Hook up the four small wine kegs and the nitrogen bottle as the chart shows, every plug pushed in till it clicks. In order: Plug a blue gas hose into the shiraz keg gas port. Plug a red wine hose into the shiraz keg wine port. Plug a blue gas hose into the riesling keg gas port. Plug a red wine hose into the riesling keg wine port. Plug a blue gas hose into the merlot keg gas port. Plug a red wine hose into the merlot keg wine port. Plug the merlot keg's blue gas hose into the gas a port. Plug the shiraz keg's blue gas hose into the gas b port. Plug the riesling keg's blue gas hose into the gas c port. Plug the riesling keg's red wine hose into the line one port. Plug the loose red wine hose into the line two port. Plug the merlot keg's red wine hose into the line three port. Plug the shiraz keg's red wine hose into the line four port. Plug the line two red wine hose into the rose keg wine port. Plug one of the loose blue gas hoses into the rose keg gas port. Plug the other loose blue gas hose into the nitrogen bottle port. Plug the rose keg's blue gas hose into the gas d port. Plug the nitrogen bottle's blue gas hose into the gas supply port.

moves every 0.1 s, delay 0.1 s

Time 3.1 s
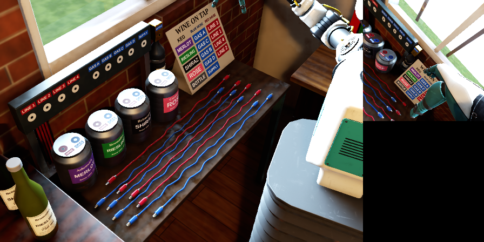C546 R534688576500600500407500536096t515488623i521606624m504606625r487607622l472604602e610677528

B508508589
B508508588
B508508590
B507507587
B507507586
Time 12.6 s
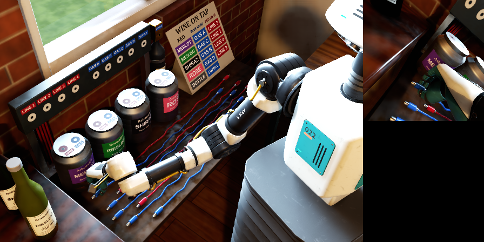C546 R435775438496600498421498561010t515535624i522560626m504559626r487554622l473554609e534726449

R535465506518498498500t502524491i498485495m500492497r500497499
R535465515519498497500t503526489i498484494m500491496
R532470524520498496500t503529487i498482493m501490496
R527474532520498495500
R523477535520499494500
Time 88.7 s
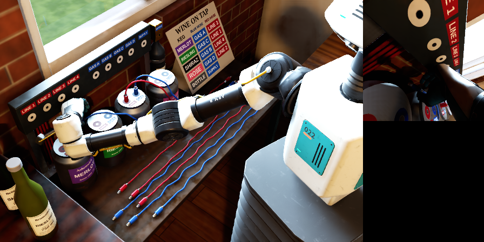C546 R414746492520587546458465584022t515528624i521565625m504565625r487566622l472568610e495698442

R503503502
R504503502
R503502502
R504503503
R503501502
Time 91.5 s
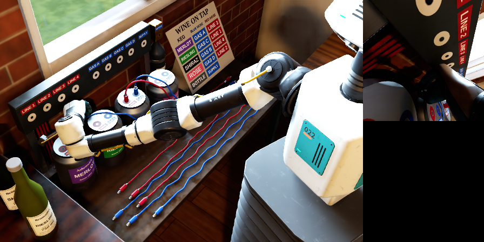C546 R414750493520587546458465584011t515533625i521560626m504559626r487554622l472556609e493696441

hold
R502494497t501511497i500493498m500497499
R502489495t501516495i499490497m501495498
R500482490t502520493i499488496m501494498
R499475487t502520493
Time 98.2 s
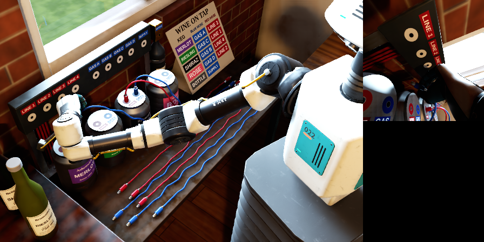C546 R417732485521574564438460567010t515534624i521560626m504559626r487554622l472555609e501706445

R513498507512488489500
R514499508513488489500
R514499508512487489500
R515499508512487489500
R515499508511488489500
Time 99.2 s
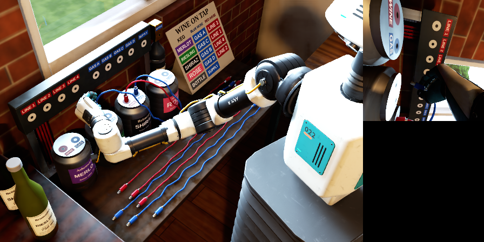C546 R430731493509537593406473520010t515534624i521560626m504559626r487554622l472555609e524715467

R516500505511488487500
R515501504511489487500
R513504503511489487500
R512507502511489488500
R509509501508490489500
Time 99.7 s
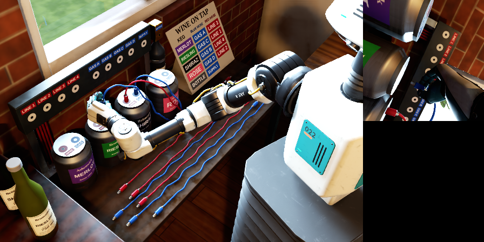C546 R436732496496518598400493497010t516534624i521560626m504559626r487554622l472555609e535713479

R506508500506493492500
R502504500503496496500
hold
hold
hold
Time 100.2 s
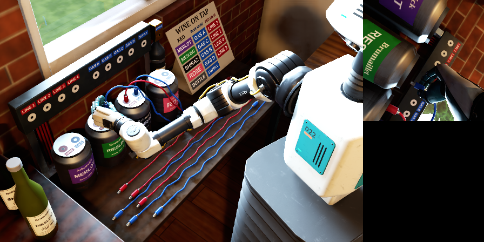C546 R437735496490513599401501490010t516534624i521560626m504559626r487554622l472555609e537712482

hold
hold
hold
R499499499
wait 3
R501502499498500500500
R501505499496500500500
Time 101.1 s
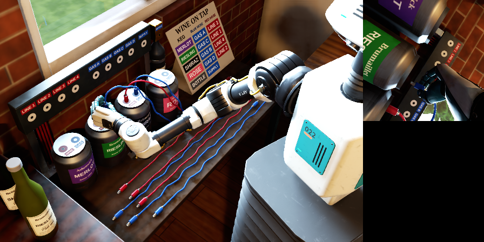C546 R437735496490513599401501490010t516534624i521560626m504559626r487554622l472555609e537713481

R501507499
R501506499
R501506499
R501505499
R500505499
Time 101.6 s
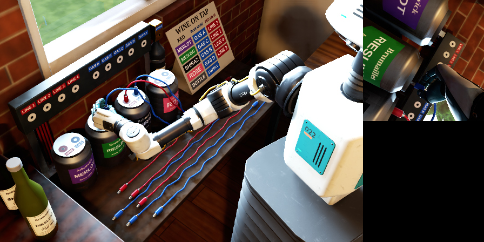C546 R437739496490517598401500490010t516534624i521560626m504559626r487554622l472555609e538714480

R500504499
R501504499t502521492i499487495m500494497
R501503499499500499500t503524491i499486495m500493497l500499500
R500503500t503526490i500485495
Rt503527489i500484494m501492496
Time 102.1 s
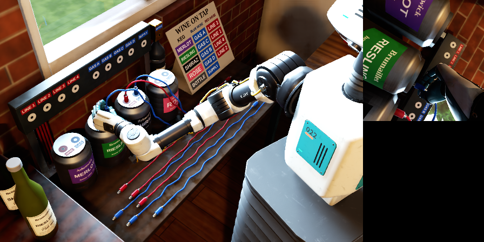C546 R437740496490517598401500490010t514534624i520560626m504559626r487554622l472554609e538714479

Rr501498500
R501502500
R501498499
R502494498
R502494498
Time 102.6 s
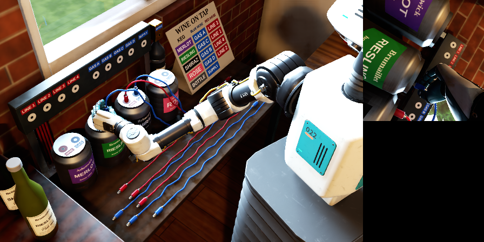C546 R437739496490517598401500490010t515535624i521560626m504559625r488554622l472554609e538714480

R502496497t502520493i499487496m500494498
R501500497
R501502498
R501504499m500493497
R501504499
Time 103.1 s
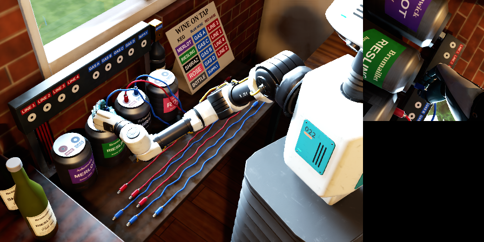C546 R437740495490517598401501490010t515535624i521560627m504559626r488554622l472554609e538714479

R500502499
R500501500t502521492i499486495r500497499
Rt502524491i499484494m501493497l501499500
Rt503526490i499483494m501492497
Rt503528488i500483493m501492496
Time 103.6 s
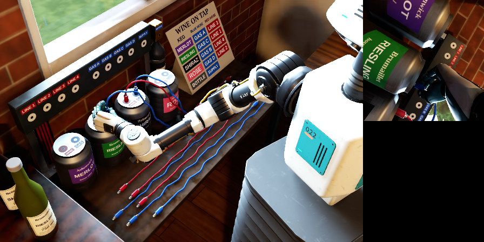C546 R437740495490517598401500490009t515535625i520560626m503559626r487554622l473553609e538715479

hold
R500502500t503527489
R500503500
R501503499r501495498
hold
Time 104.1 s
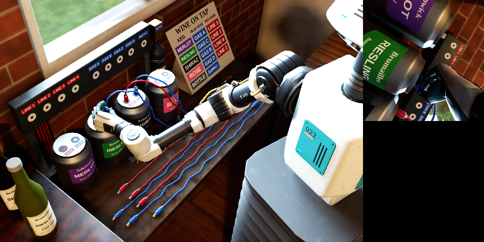C546 R437741495490517598401500490009t515535625i522560626m504558625r487554622l473553609e538715479

hold
hold
R501504500
R501505500
hold
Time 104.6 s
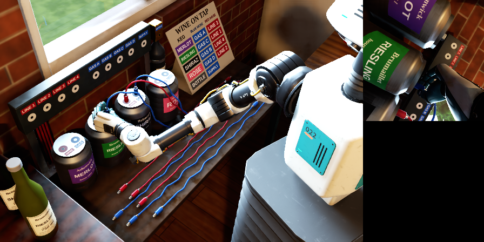C546 R437741495490517598401500490009t515535625i522559626m504558625r488553622l473553609e538715478

hold
hold
R501500499m501492497
R501498499500500500500t502520493i498488496m501495498r500500499l499503500
R501497499t501506497i499497498m500501499r500506499l499509501
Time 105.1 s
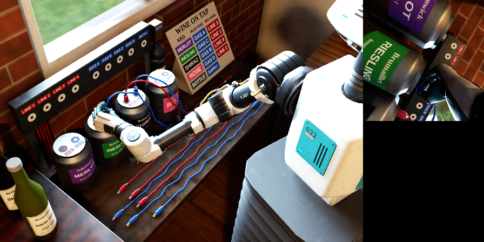C546 R437741495490517598401500490009t515535625i522560626m504558626r488553622l473553609e538715479

R501497499501500500500t500496499i499503499m500505499r500510500l500511500
R501497499504500501500t500495500i500504499m500505500r500509500l500508500
R500498499507500503500t499495500m500505500l500506500
R500500499509500503500m500502500l500503500
R500500500509500503500t500499500
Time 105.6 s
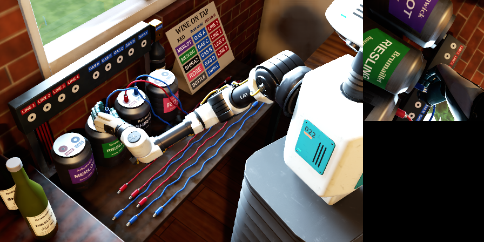C546 R437741495490511599401498490020t515530624i521564625m504564625r488564622l472566609e538716477

R500500500506500502500m500499500
hold
Rt500501500
hold
hold
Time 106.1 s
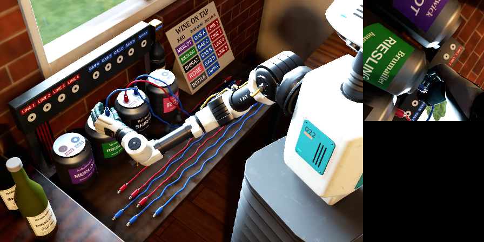C546 R437741496490503599401497490020t515529624i521564625m504564625r488564622l472566609e538717475

R500498499t500504500i500496500m500496500r500495500l500495500
hold
Rt500504500i500496500m500495500r500494500l500495500
Rt500499500i500496500m500495500r500494500l500495500
Ri500501500m500495500r500494500l500495500
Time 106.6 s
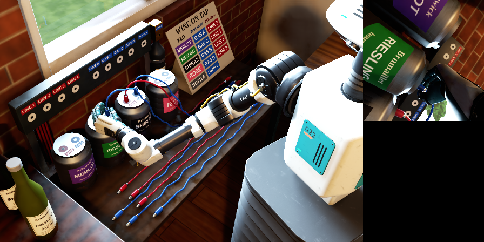C546 R437741496490504599401497490013t515532624i521561625m504559625r488559622l472561609e538717475

Ri500501500m500495500r500494500l501495500
Rt500506499i500497499m500499500r500497500
Rt501519494i499490497m501497498
Rt502522492i499488496m501496497l500499500
Rt502522492i499488496m501494497l500499500
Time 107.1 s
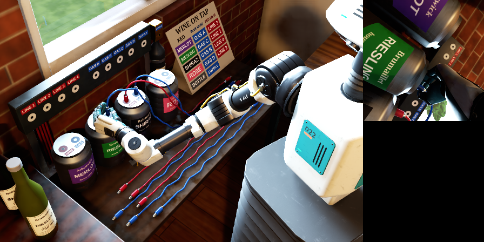C546 R437741496490504599401497490010t515533624i521559625m504557625r487553622l473555609e538717475

Rt503525490i500486495m500493496
Rt503526489i500485494m500492496
Rt503527489r500499499l500499500
hold
R500500499i498484494r500498499
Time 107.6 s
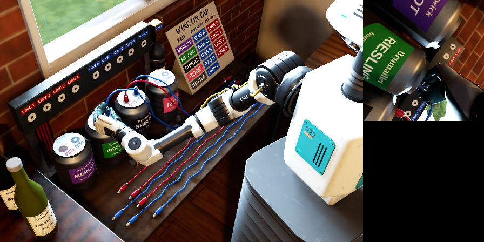C546 R437741496489503599401497490009t515534624i522559625m504556625r487553622l473554609e538717475

R501502499500500501500
R501504499500500502500
R501505499500500502500t504531487i500482493m501490496
R500506499t505534484i500480492m501489495
Rt506537481i499477490m501488494l500499500
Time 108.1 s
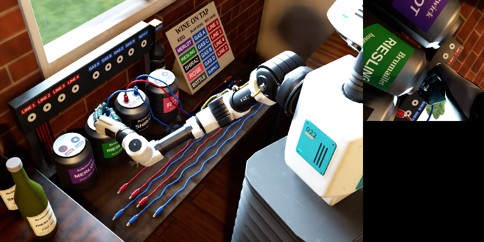C546 R437742496489502599401494489008t514535624i521559626m504557626r487554622l473553609e538718474

Rt506537481m501487494r501496499
Rl500499500
Ri495478490m501486494l500499500
Rt506538481r501493497
hold
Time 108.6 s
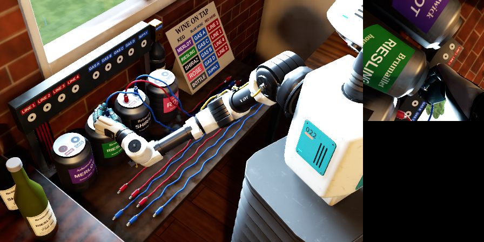C546 R437742496489502599401494489008t513535624i525558626m503557626r487554623l472552609e538718474

R502506499500500500500
R502508499500500501500
R502509500
R502509500499501500500i495477490m502485493r501493497l500499500
R502509500
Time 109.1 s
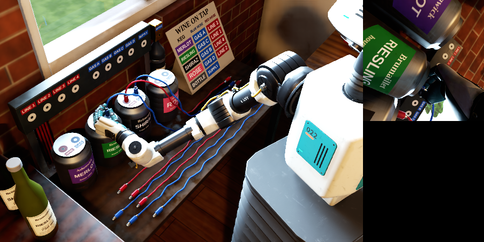C546 R437742496489501599401492489008t512535624i523558626m502557626r487553622l472552609e538718473

hold
hold
hold
hold
R501508500
R501509500498500499500
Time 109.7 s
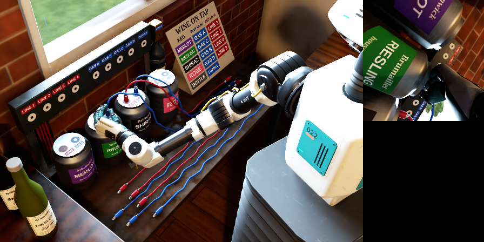C546 R437743496489501599401492490008t510535624i518559626m501557627r486553622l472551609e538718473

hold
R501506499
hold
hold
R501501499500500500500t509535484i502477491m504487494r502495497l500501500
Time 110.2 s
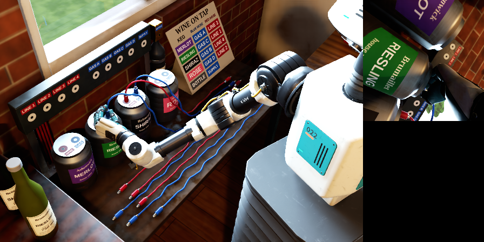C546 R437744496489502599401492489008t510535624i518559626m501557627r486552622l472551609e538718473

R501496498t507520493i502487495m503495496r501502499l499506500
R501495497t505500500i502501499m502505499r501508499l499513500
R501496494t503493501i502506499m501508499r500512500l500515500
R502495486t503492500i502506499m501508499r500511500l501510500
R503494478t502493500r500506500l501505500
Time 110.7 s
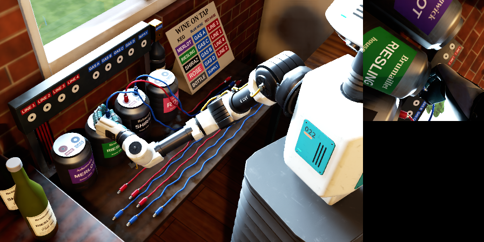C546 R437743495489502599401492489017t514531624i520563625m503563626r487563622l472565609e538719473

R504491472t500498500i501502500m501501500
R504489468499500500500l500501500
R504490470493499503500
R504491474486499506500t500501500
R505495479483500507500
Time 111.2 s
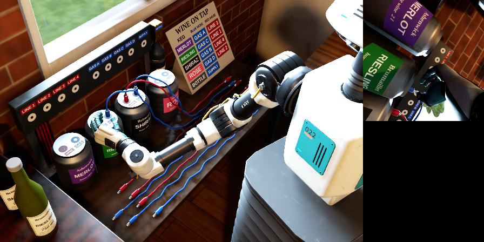C546 R439739481488508599401489489023t515528624i522566625m504566625r487566622l472568609e540723466

R505499481481500506500
R506504483481500506500
R508507486481500506500
R510510488481501506500
R510511490481502505500
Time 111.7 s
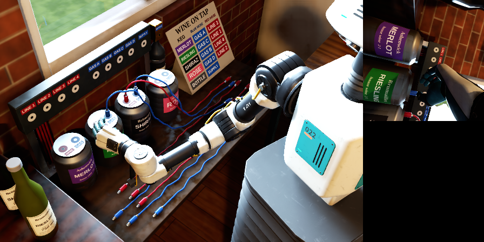C546 R442742472486538591403475495023t515528624i522566625m504566625r487566622l472568609e544724465

R511512491481502505500
R513511492480503505500
R515510493481503504500
R514509493481504504500
R515508492481505503500
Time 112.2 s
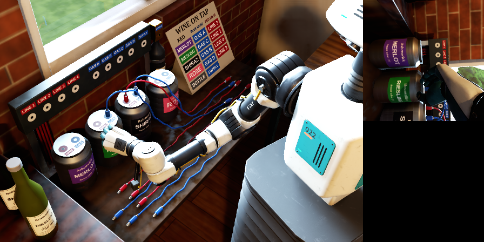C546 R448749468485565574406468509023t515528624i522566625m504566625r487566622l472568609e549723469

R515507491481505503500
R515507491481505502500
R514508491481505502500
R513508490481506501500
R512509490481506501500
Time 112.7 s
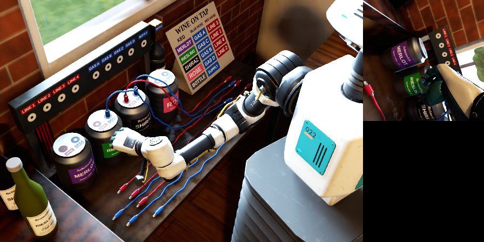C546 R455755463487586550409470528023t515528624i522566625m504566625r487566622l472568609e553721474

R509510490481506500500
R507512490481506499500
R502516491481507498500
R499521493481507498500
R493525498482507498500
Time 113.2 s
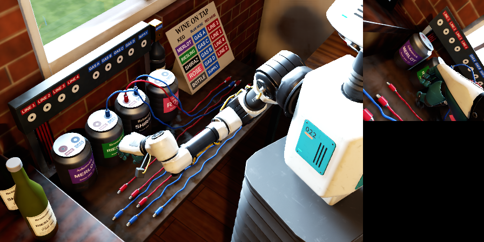C546 R459763458492598520413484546023t515528624i522566625m504566625r487566622l472568609e553718479

R490528503483507498500
R489525505485507498500
R491518505489505498500
R495508502494502499500
R498502500
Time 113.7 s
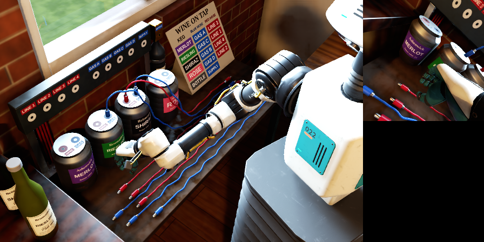C546 R455775458497600495418500558023t515528624i522566625m504566625r487566622l472568609e549715482

hold
hold
R500498499
R497507496500501500500
R493521490500503500500
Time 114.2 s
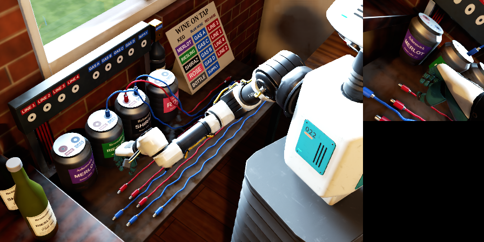C546 R454775458496600495418500557023t515528624i522566625m504566625r487566622l472568609e549716481

R491530486500504500500
R492529486
R495524490
R498520495500501500500
R500515499
